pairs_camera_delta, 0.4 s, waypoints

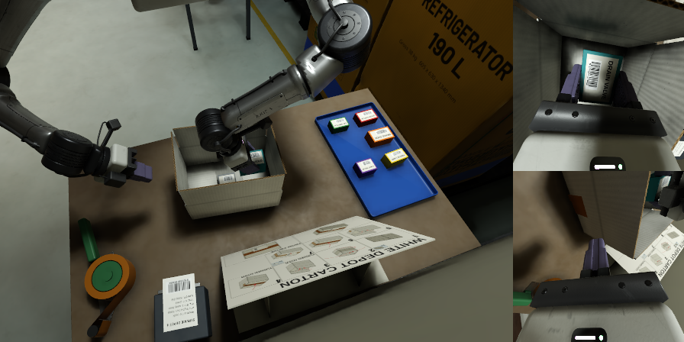R -274 7 703, 64 26 72, 74 -45 -50, 0. L -19 -30 774, 44 35 83, 21 86 -47, 50. Base. Camera 808, 2 -49 -87

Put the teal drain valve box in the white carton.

R: position x=+0 y=+0 z=+0 | L: position x=-2 y=+41 z=+75 rotation rx=-0.2 ry=+0.0 rz=+0.1 grip=-12 | base forward=+0 left=+0 turn_left=+0.0
